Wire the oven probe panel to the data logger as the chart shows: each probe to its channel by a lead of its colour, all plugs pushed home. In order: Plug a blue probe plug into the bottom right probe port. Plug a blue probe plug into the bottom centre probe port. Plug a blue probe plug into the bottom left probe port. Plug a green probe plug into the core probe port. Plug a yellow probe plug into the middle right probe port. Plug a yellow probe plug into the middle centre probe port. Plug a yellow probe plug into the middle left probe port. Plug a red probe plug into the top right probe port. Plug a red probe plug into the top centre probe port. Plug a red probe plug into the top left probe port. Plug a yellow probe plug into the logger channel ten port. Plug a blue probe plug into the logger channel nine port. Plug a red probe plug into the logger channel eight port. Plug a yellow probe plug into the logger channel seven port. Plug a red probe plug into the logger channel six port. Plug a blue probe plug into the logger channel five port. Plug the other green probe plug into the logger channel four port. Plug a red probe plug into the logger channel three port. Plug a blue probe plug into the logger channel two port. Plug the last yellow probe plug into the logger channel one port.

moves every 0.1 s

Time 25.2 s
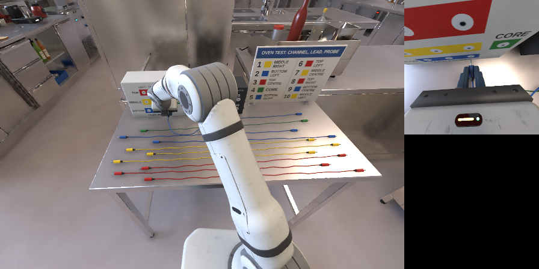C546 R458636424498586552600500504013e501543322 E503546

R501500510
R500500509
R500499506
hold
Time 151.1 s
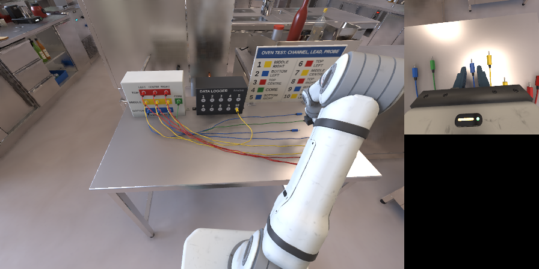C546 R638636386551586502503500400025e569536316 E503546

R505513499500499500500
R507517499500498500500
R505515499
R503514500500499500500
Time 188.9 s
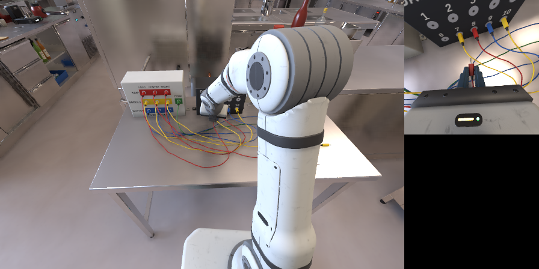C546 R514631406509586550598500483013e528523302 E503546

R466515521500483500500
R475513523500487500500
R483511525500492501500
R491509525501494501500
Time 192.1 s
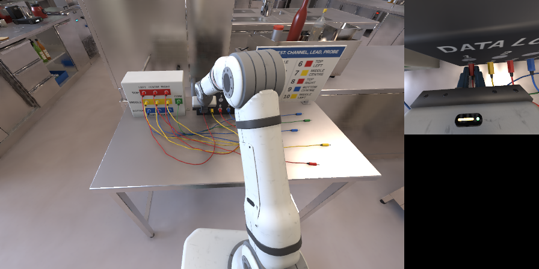C546 R504638430499587549600500503013e523537324 E503546

R500499501
R500499500
R500499500502500500500
hold
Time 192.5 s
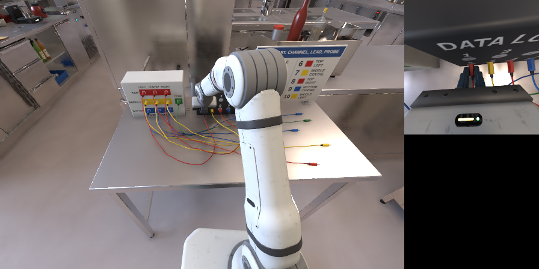C546 R504638429498586551600500503013e523536323 E503546

hold
R500499501500500500512
R500499502
hold
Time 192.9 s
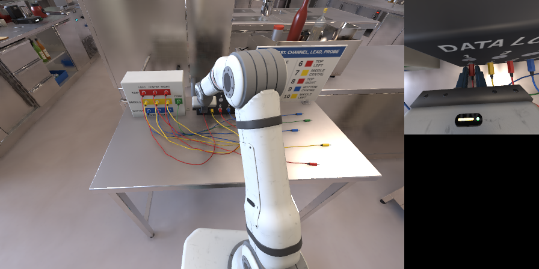C546 R503637430498586551600500503020e523536323 E503546

hold
hold
hold
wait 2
R502492490
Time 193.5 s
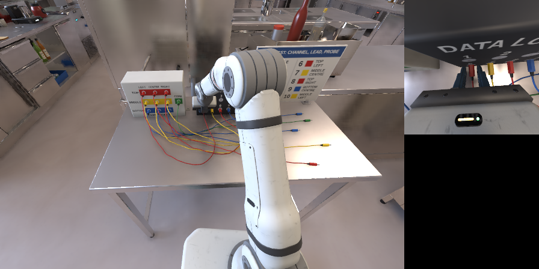C546 R504637429498586551600500503025e523536323 E503546

R508484482500501500500
R524483484501506500500
R542488492500513500500
R553492497499516500500
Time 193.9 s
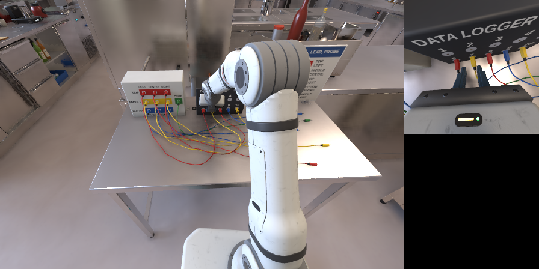C546 R516631424505586551600500490025e527531316 E503546

R556491498500517500500
R557492499500517500500
R558492500500517500500
R558493500500517500500
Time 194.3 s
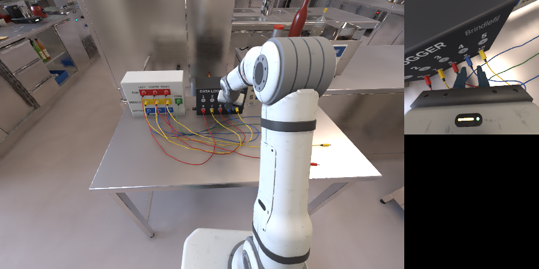C546 R541628423517586548594501466025e534529314 E503546

R557493500500516499500
R557495501499517499500
R558496502500517500500
R558497503500517500500
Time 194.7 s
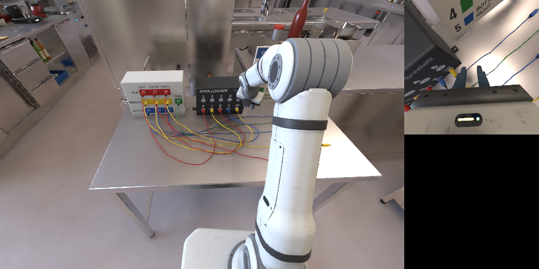C546 R566626423528586542583501444025e541530316 E503546

R557498503500517499500
R556500505500517499500
R557501506500517500500
R557502507500517500500
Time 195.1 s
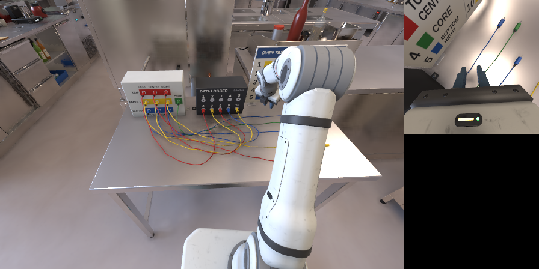C546 R591626425538586534566501425025e549534321 E503546

R556503508500517499500
R555504509500516499500
R556505509500516500500
R556505509500517500500
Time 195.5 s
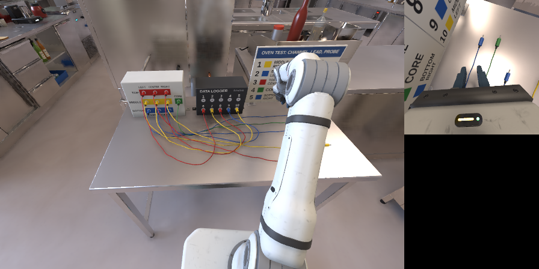C546 R615628428545587523545500411025e559544330 E503546

R554506508500517499500
R547507507500515499500
R539510506500513499500
R526515504501511500500
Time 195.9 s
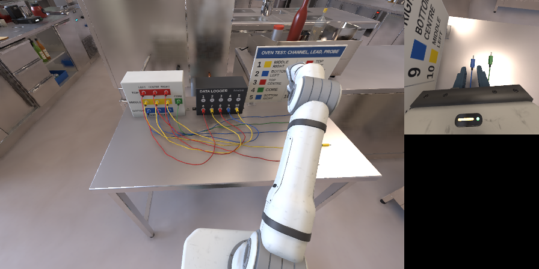C546 R634632430549586512524500403025e569558338 E503546

R515518502501508500500
R506511500500504499500
hold
R500500500
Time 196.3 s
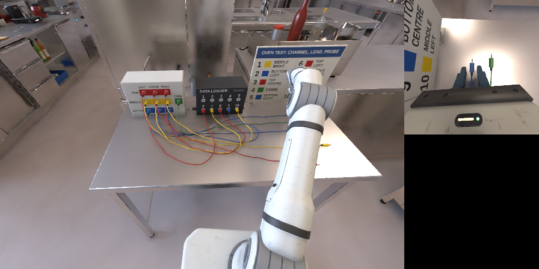C546 R637636430550586510519500402025e571563341 E503546

hold
R500500500
hold
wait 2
R502505501500503500500
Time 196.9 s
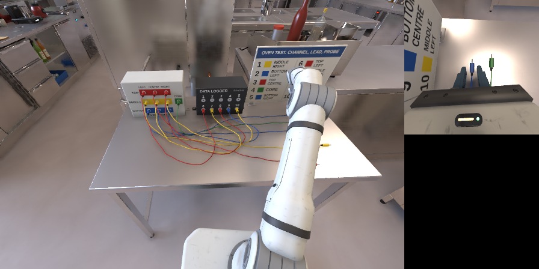C546 R637636430550586510519500402025e571563341 E503546

R504511501500506500500
R505516502500507500500
R504516501500507500500
R503515501
